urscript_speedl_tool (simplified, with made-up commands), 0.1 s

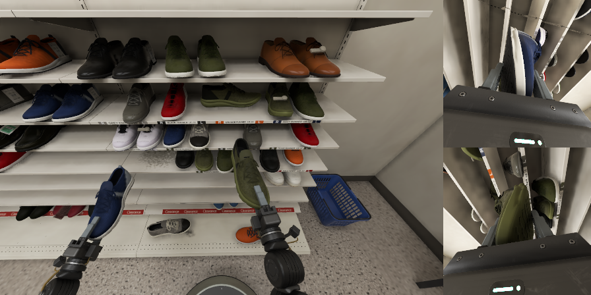R 123 476 281, -17 -3 98, 0 100 3, 56. L -493 634 244, 8 -8 99, -1 -100 -8, 55. Base. Head 0 42. Camera 1375, 0 67 74, 100 0 0

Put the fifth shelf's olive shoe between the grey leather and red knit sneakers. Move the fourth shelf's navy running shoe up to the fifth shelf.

right: speedl(in_tool([0.227, -0.006, -0.034, 0.02, 0.18, 0.03]), a=5)
right: rq_move(147)
left: speedl(in_tool([-0.204, 0.059, 0.023, 0.00, 0.00, 0.00]), a=5)
left: rq_move(149)
set_base([0.000, 0.000, 0.00])
set_head([0.00, 0.00])
